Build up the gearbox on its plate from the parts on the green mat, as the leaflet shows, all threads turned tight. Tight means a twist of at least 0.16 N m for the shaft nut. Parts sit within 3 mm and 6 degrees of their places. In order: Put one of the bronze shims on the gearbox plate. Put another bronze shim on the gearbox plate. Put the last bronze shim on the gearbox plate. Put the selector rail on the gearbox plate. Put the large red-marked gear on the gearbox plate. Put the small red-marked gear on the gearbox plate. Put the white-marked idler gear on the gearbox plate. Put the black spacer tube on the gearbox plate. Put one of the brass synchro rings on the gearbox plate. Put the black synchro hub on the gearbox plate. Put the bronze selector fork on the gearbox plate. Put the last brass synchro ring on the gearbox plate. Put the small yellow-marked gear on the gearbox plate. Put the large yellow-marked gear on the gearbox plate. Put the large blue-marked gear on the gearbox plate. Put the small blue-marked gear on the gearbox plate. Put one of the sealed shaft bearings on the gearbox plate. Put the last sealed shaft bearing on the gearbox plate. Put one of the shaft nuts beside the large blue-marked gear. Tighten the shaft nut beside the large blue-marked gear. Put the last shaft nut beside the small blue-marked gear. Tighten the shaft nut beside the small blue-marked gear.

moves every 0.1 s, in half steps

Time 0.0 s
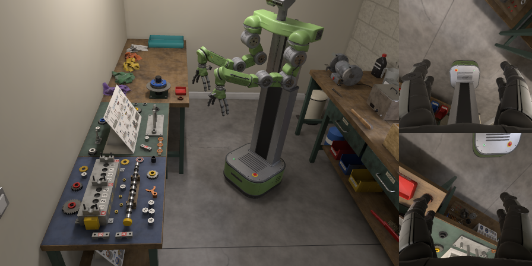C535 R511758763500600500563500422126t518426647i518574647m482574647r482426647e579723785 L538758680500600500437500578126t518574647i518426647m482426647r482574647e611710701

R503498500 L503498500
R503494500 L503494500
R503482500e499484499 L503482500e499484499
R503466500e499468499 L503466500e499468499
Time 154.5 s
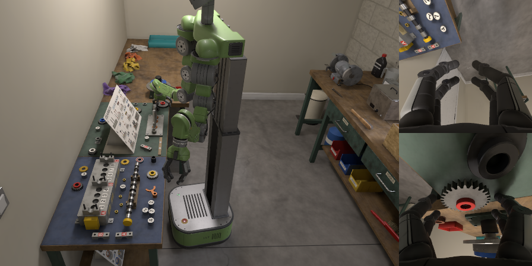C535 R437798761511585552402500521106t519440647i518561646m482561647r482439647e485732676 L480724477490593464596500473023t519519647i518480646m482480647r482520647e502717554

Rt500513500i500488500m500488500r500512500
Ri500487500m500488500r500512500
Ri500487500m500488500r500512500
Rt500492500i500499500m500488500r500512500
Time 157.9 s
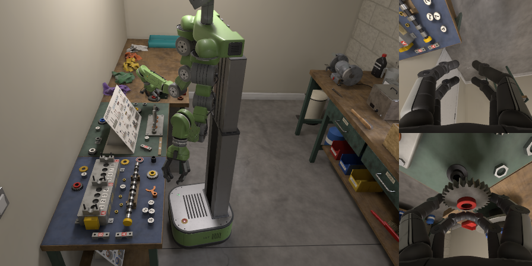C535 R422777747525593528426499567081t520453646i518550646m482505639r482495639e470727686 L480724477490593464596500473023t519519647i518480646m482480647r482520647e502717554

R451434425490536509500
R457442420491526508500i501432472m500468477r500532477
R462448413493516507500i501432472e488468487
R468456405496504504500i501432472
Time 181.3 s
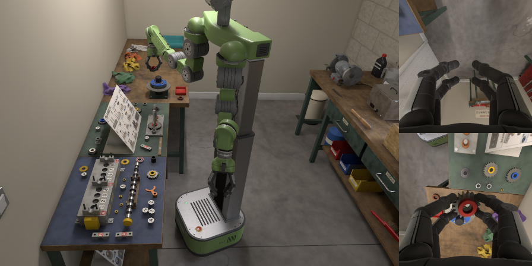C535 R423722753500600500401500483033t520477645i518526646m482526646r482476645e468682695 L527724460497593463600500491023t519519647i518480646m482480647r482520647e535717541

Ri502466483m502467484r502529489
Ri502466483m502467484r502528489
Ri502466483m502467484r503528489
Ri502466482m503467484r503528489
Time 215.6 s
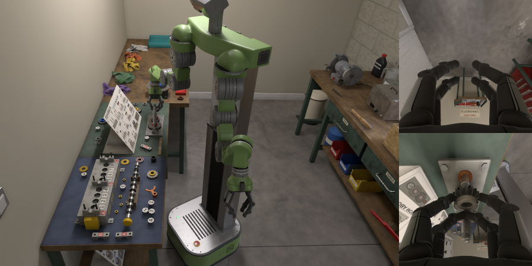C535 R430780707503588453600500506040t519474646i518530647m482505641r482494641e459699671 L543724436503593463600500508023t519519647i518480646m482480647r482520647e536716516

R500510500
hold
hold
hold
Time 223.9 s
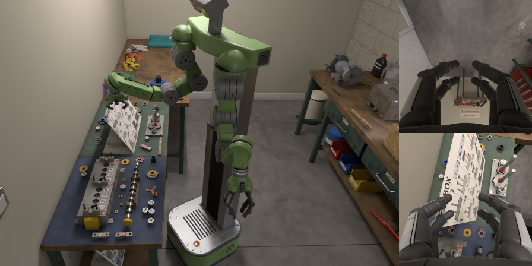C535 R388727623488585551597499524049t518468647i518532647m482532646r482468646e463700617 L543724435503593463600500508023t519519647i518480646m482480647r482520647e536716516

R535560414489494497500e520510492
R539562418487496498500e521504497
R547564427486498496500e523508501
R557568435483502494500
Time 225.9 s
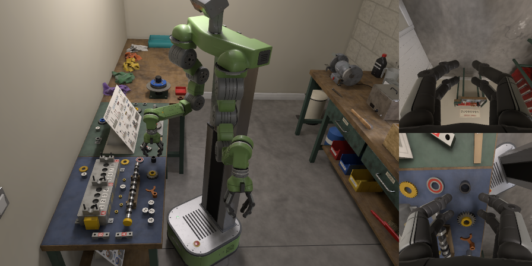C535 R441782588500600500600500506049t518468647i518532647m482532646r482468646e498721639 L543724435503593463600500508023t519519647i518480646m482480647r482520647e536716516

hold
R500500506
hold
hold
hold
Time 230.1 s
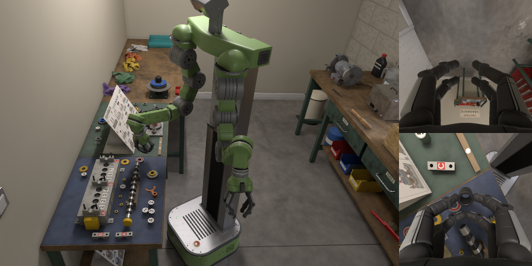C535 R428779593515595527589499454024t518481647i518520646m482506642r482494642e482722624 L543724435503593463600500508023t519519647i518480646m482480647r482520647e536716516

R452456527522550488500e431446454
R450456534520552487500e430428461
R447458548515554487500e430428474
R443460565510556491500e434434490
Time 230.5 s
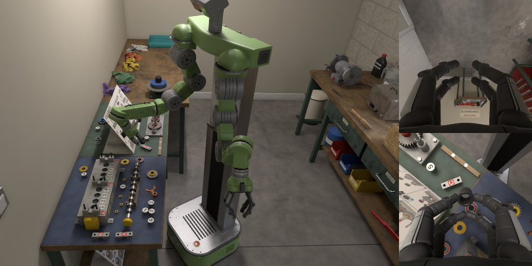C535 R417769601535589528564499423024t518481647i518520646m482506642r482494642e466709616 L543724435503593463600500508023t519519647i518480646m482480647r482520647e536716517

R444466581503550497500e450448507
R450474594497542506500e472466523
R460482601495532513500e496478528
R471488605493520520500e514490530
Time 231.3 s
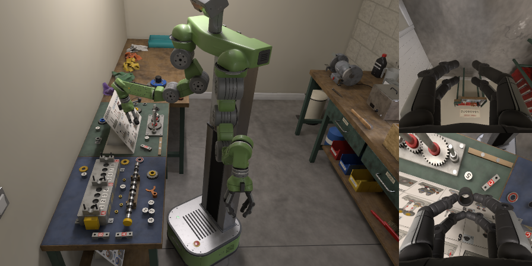C535 R404761644519598507539499408024t518481647i518520646m482506642r482494642e467701625 L543724435503593463600500508023t519519647i518480646m482480647r482520647e536716516

R515470603492478524500
R523460600492472521500e532500506
R532452595492466515500e521498505
R537446588494460511500e510496508
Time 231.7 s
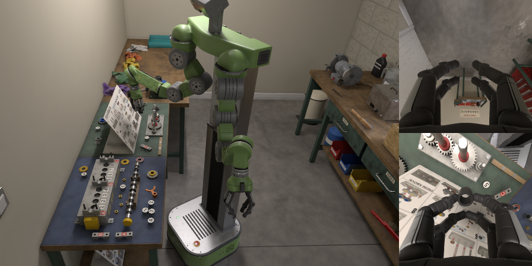C535 R409753665504600502558499418024t518481647i518520646m482506642r482494642e473701627 L543724435503593463600500508023t519519647i518480646m482480647r482520647e536716516

R543444583495456507500e502494511
R548444580496454504500e496490514
R553448579497450503500e495486518
R558456579499444501500e495486521
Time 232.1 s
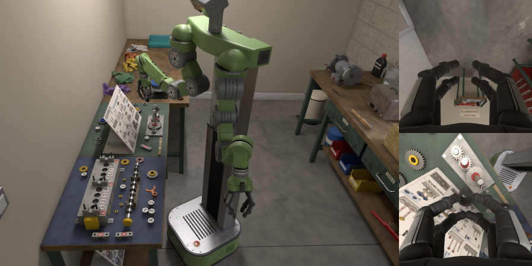C535 R420741682499600499583500444024t518481647i518520646m482506642r482494642e473699630 L543724435503593463600500508023t519519647i518480646m482480647r482520647e536716516

R558488569501446499500e498500518
R548534556501454499500e502520511 Le500500500
R534560537501468499500
R516558518501484499500
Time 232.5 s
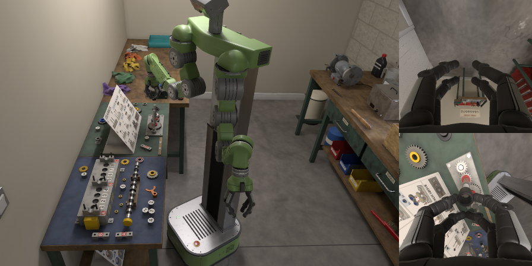C535 R429748692500600499595500470024t518481647i518520646m482506642r482494642e474702633 L543724436503593463600500508023t519519647i518480646m482480647r482520647e536716516

R506542503
R500520500
hold
hold
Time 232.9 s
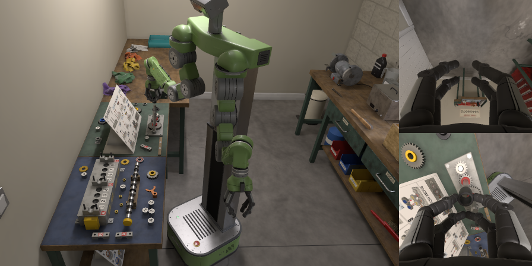C535 R429752692500600499596500471024t518481647i518520646m482506642r482494642e474705632 L543724435503593463600500508023t519519647i518480646m482480647r482520647e536716516

R501498499
R503506500
R501520501
R501528501
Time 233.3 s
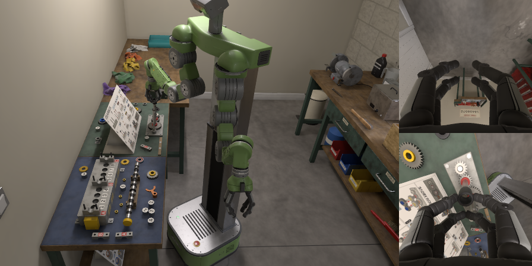C535 R429755692500600499596500471024t518481647i518520646m482506642r482494642e474706632 L543724435503593463600500508023t519519647i518480646m482480647r482520647e536716516

R501524501499500499500
R501518501
R500518500
R500526500
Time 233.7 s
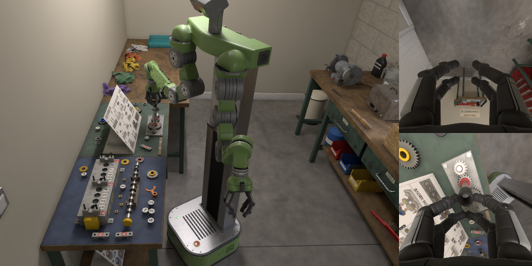C535 R429760692501600499596499471024t518481647i518520646m482506642r482494642e474708632 L543724435503593463600500508023t519519647i518480646m482480647r482520647e536716516

R500538500
R501548501
R501556501
R501560501
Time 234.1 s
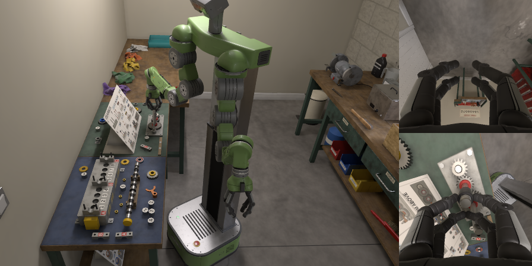C535 R429771692501600499596499471024t518481647i518520647m482506642r482494642e474712632 L543724435503593463600500508023t519519647i518480646m482480647r482520647e536716516

R501560499
R501554499
R501544499
R501534501
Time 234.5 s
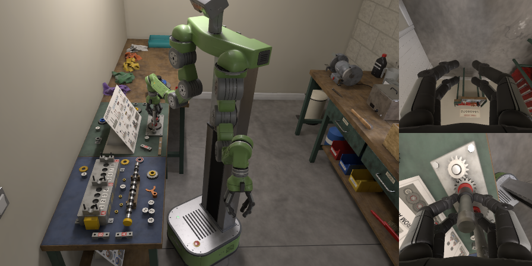C535 R429782692501600499596499471024t518481647i518520647m482506642r482494642e474715632 L543724436503593463600500508023t519519647i518480646m482480647r482520647e536716516

R501524501
R501514499
Rt500516494i500477491m500494497r500506497
Rt500514495i500480493m500497499r500503499
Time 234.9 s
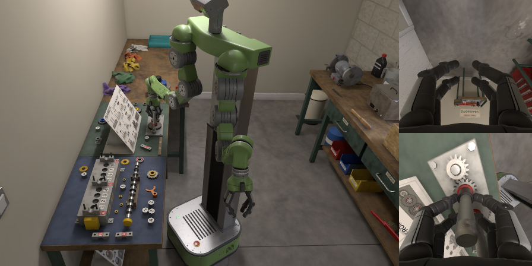C535 R429784692501600499596499471024t519481647i518521647m482506642r482494642e474717631 L543724435503593463600500508023t519519647i518480646m482480647r482520647e536716516

Rt500516494i500477491m500494497r500506497
R501502501500500500500t500517493i500475490m500492496r500508496
Rt500518492i500473489m500491495r500510495
hold
Rt500509497i500486496m500495498r500505498
Rt500500501i500499500m500500501r500499500
Rt500499500i500501500m500501500
R500502500t500499500i500502500m500502500r500498500
Rt500498499i500502500m500502500r500498500
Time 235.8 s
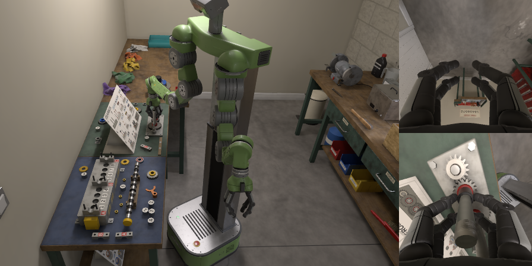C535 R429785692501600499596499471028t519478647i518523647m482508642r482492642e475717631 L543724435503593463600500508023t519519647i518480646m482480647r482520647e536716516

Rt500498500i500502500m500503500r500497500
Rt500493500i500507500m500513503r500487503
Rt500495500i500505500m500515504r500485504
Ri500502500m500514504r500486504
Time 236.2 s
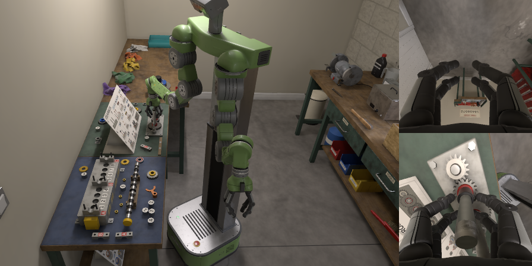C535 R429785692501600499596499471039t519473647i518528647m482520645r482480645e475717631 L543724435503593463600500508023t519519647i518480646m482480647r482520647e536716516

Rm500509502r500491502
Rm500505501r500495501
Rm500503500r500497500
R501494501
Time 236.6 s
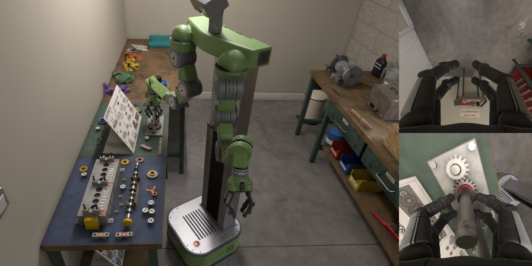C535 R429785692501600499596499471039t519473647i518527647m482526646r482474646e475717631 L543724435503593463600500508023t519519647i518480646m482480647r482520647e536716516

R501486501
R500478500m500501500r500499500
R500476500
R503480500
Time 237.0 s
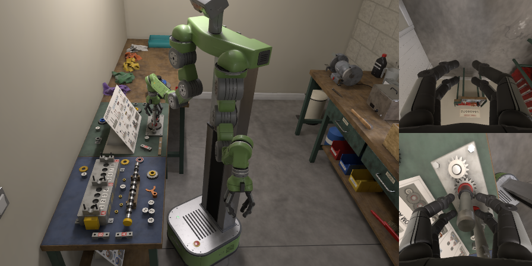C535 R429780692501600499596499471039t519473647i518527647m482527646r482473646e475716631 L543724435503593463600500508023t519519647i518480646m482480647r482520647e536716516

hold
hold
R500500500
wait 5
Rt500498501i500503500m500503501r500498501
Rt500487504i500514503m500514504r500486504
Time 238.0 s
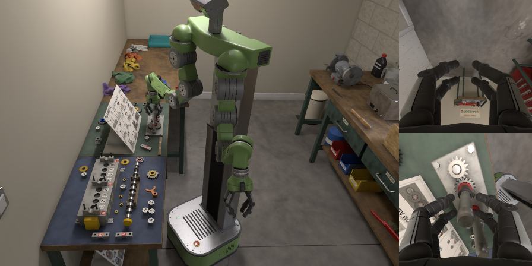C535 R429779692501600499596499471039t519472647i518527647m482528647r482473647e475715631 L543724435503593463600500508023t519519647i518480646m482480647r482520647e536716516

Rt500470504i500530503m500530504r500470504
Rt500463500i500540500m500540500r500460500
Rt500467496i500534496m500534496r500466496
Ri500520496
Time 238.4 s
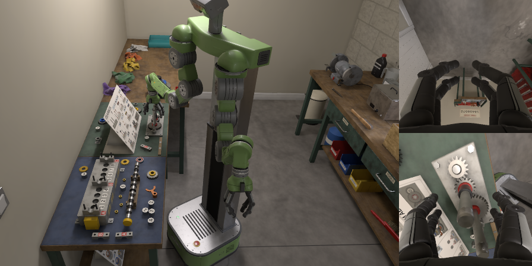C535 R429779692501600499596499471115t519435649i518565649m482566649r482435649e475715631 L543724435503593463600500508023t519519647i518480646m482480647r482520647e536716516

hold
Rt500497499m500503499
hold
hold
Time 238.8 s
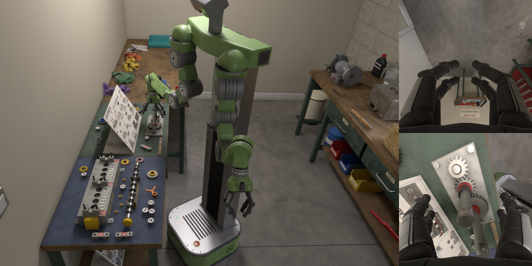C535 R429779692501600499596499471126t519426647i518573647m482574646r482426647e475715631 L543724435503593463600500508023t519519647i518480646m482480647r482520647e536716516

R501478499t500510500i500495500m500494500r500506500
R500450500t500513500i500489500m500488500r500511500e500478500
R500422503500502500500t500512500i500489500m500488500r500512500
R496406504497510500500t500508500i500489500m500489500r500511500
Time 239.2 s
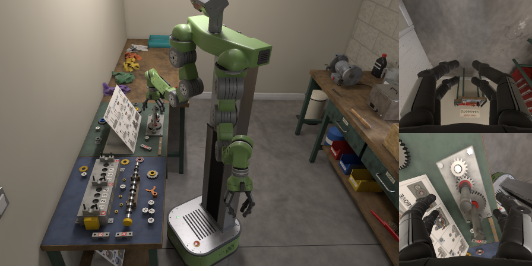C535 R429770692501600500596499470110t519438647i518564647m482563647r482437647e475711631 L543724435503593463600500508023t519519647i518480646m482480647r482520647e536716517

R487398509494526503500t500506500i500489500m500489500r500511500
R475398514491540502500t500505500i500489500m500488500r500511500
R467410517488552505500t500505500i500489500m500489500r500511500
R460424515488560508500t500506500i500489499m500489498r500511498
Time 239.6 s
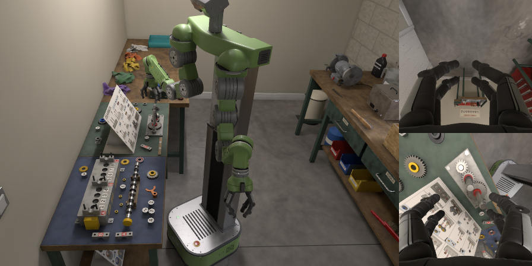C535 R424749694497600495584500446090t519445647i518551647m482550647r482449647e470704638 L543724435503593463600500508023t519519647i518480646m482480647r482520647e536716517

R455436513488562511500t500507500i500489495m500488493r500512494e477468531
R453444508488560511500t500508499i500489489m500489489r500512489e482474525
R452450500489560512500t500508497i500494493m500495493r500505493e485486516
R447454492492562515500t500509494i500496493m500497495r500503494e487500509
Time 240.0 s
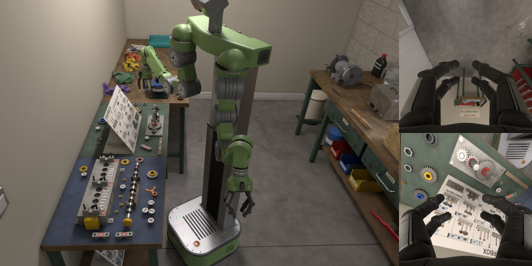C535 R414736696485598491551499414067t519454646i518537639m482537638r482464638e466699643 L543724436503593463600500508023t519519647i518480646m482480647r482520647e536716517

R439458483495560515500t500509491m500499498
R432460473495558515500i500499498
R424460461496554517500t500504497i500498499m500498499r500502499
R420464448498548518500t500504501i500492498m500492498r500508498
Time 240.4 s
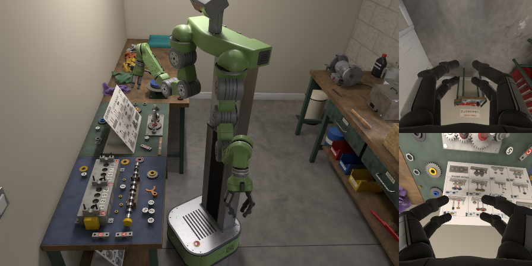C535 R398727691472596497510500401056t519464637i518536636m482535636r482465635e463703643 L543724435503593463600500508023t519519647i518480646m482480647r482520647e536716517

R422468438498536515500t500500499i500501500m500501500r500499500
R430472434498524513500t500500498i500502501r500498501
R446476444500512508500
R464484457500506506500
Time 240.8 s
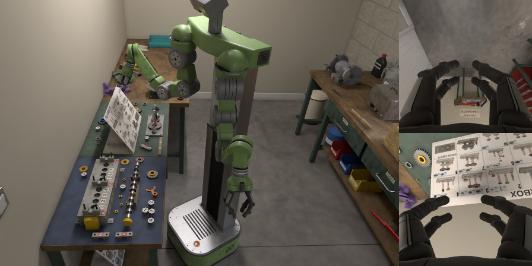C535 R383721678463593504490500400054t519465636i518535636m482535635r482465636e458707639 L543724435503593463600500508023t519519647i518480646m482480647r482520647e536716517

R481492476i500501500
hold
hold
hold
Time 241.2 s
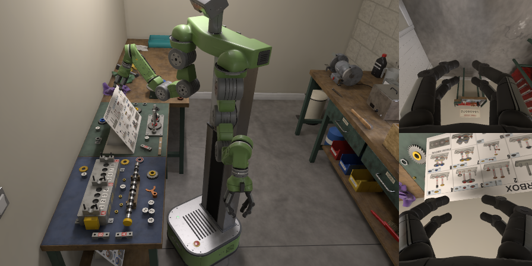C535 R380720674462593504489500401055t519465636i518536636m482536636r482465636e456707639 L543724435503593463600500508023t519519647i518480646m482480647r482520647e536716516

hold
hold
R504498502
hold
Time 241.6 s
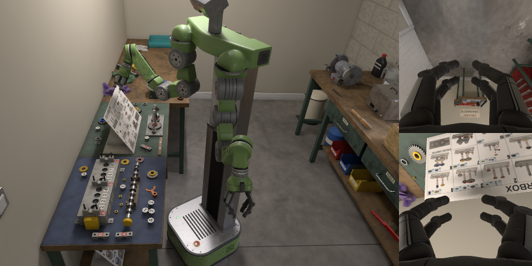C535 R380720675462593504490500401055t519465636i518536636m482536636r482465636e457707639 L543724435503593463600500508023t519519647i518480646m482480647r482520647e536716517

hold
hold
B501501504
B503504516
B505507533
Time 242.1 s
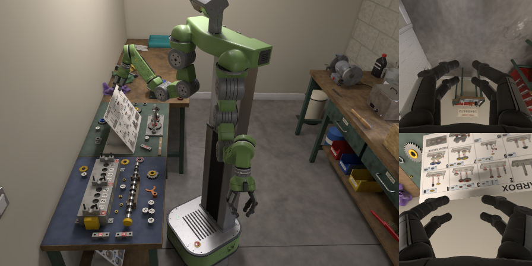C535 R378720670462593502493499400055t519465636i518536636m482536636r482465636e456707637 L548723436504593462599500512023t519519647i518480646m482480647r482520647e538716516

B507511549
B509513560
B510515566
B510514566
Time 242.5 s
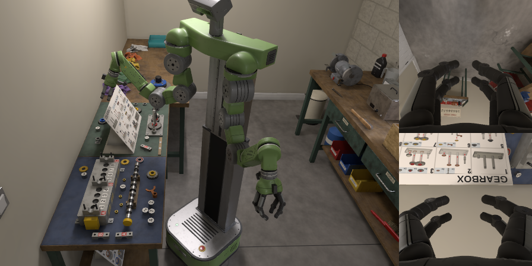C535 R366720634462593496511500401055t519465636i518536636m482536636r482465636e450707618 L576724435511593464596500529023t519519647i518480646m482480647r482520647e551716513

B508513560
B507511550
B505508537
B503504519
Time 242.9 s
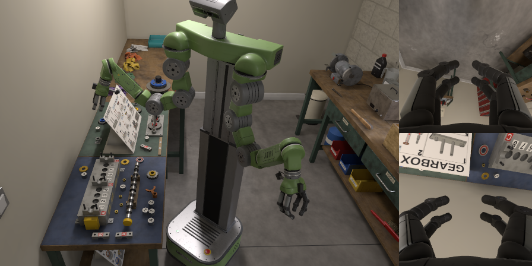C535 R363720607463592491524500403055t519465636i518536636m482536636r482465636e447707601 L598724438515593466591500542023t519519647i518480646m482480647r482520647e563716512

hold
hold
hold
hold
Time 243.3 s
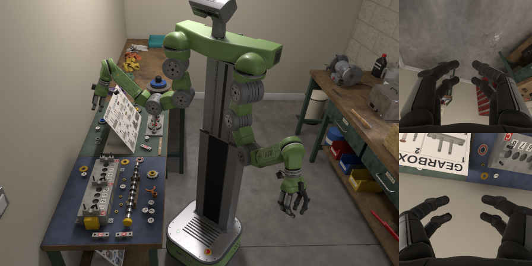C535 R362720607463593490524500403055t519465636i518536636m482536636r482465636e447707600 L597723438516593466591500542023t519519647i518480646m482480647r482520647e563716512

hold
hold
R503498500
hold
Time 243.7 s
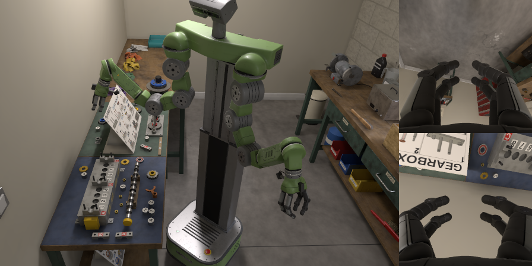C535 R363720607463593491524500403055t519465636i518536636m482536636r482465636e446707600 L597724438516593466591500542023t519519647i518480646m482480647r482520647e563716512

hold
R500500500
R502500490500508500500
R504498478500516500500
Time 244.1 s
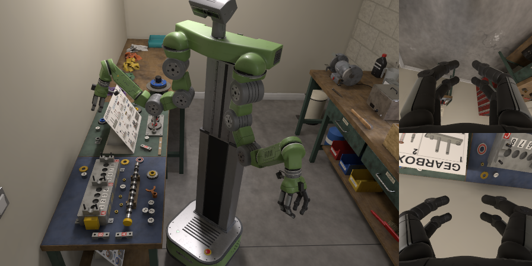C535 R362720606463593492520500402055t519465636i518536636m482536636r482465636e447707599 L597723438516593466591500542023t519519647i518480646m482480647r482520647e563716512

R500502462500524500500
R498508450500532500500
R493518444500534500500
R486528443499534499500
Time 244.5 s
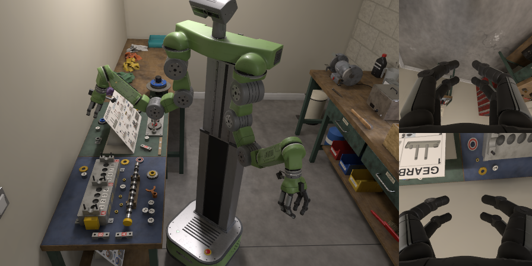C535 R361723595462593501497500400055t519465636i518536636m482536636r482465636e447710594 L597724438516593466591500542023t519519647i518480646m482480647r482520647e563716512

R477544442499536496500
R470558443499536496500
R464572446499532496500
R461580451499528496500
